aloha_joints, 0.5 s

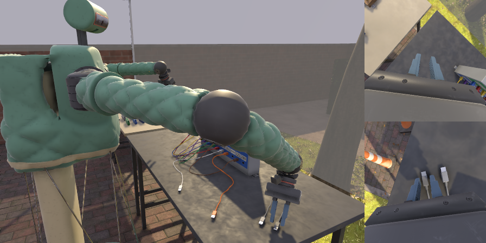R joints 92 61 -122 95 -95 90 -5, 662 -560 23, -40 -32 -86, -63 77 0, 24. L joints 151 90 -146 137 -117 89 -98, 565 506 314, 40 29 -87, 59 -81 0, 24. Torso joints 719. Base. Camera 150 -1140 590, 28 92 -28, 96 -29 -2
[2.632, 1.576, -2.555, 2.392, -2.037, 1.557, -1.703, 0.22, 1.607, 1.069, -2.129, 1.653, -1.651, 1.574, -0.083, 0.22, 0.719, 0.000, 0.000, 0.000]

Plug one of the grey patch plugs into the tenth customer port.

[2.632, 1.577, -2.555, 2.392, -2.037, 1.557, -1.703, 0.22, 1.595, 1.067, -2.128, 1.649, -1.658, 1.559, -0.080, 0.00, 0.719, 0.000, 0.000, 0.000]
